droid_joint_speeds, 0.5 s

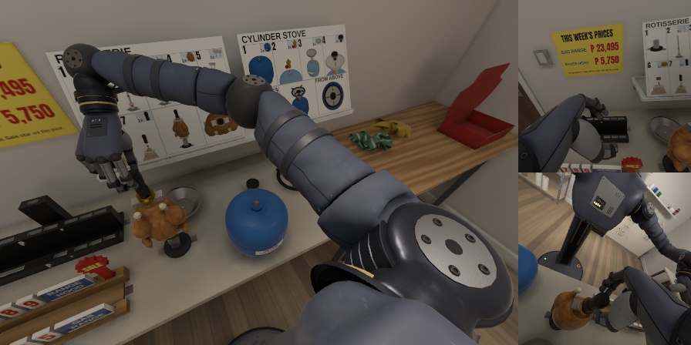R joints 97 11 -86 55 130 -108 -99, 526 -32 346, -1 1 -100, -89 46 1, 33, tips 15 23 124, 24 71 125, 6 71 125, -10 40 66, -21 39 59. L joints 55 71 -44 123 64 -53 65, 540 222 339, 21 -53 -82, -98 -9 -19, 53, tips 15 -13 124, 23 -81 125, 6 -81 125, -10 -41 66, -21 -39 60. Torso joints 707. Base. Head -40 45. Camera 113 -52 661, 54 -46 -71, -64 -77 0

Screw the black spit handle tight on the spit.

[0.44, -0.42, -1.13, -0.30, 0.61, -0.20, -1.38, 0.91, 0.003, 0.026, -0.007, -0.002, -0.011, -0.002, 0.000, -0.011, -0.005, 0.000, 0.000, -0.007, 0.001, 0.000, -0.006, -0.02, 0.01, 0.00, 0.00, -0.01, 0.02, 0.00, 0.44, 0.000, 0.000, 0.000, 0.000, 0.000, 0.000, 0.000, 0.000, 0.000, 0.000, 0.000, 0.000, 0.000, 0.000, 0.000, 0.005, 0.000, 0.000, 0.000, 0.00, 0.00]
